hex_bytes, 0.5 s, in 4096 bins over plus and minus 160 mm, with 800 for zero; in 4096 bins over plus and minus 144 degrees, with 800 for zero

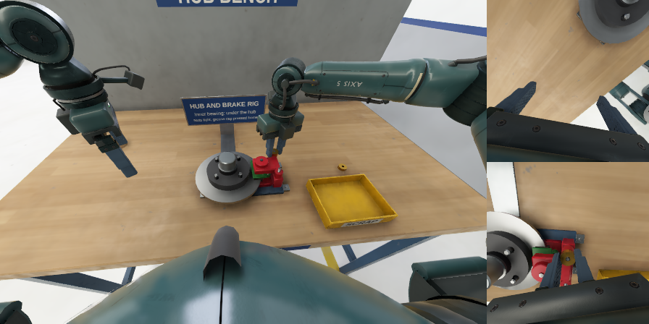R 93 329 362, -1 100 0, 93 1 37, 24. L -260 243 260, 0 100 0, 57 0 -82, 110. Base. Head -5 46. Camera 412, 0 72 69, 100 0 0

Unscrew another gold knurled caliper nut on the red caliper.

7FF80180A8028034ACDF2800800800800800800000800800800800800
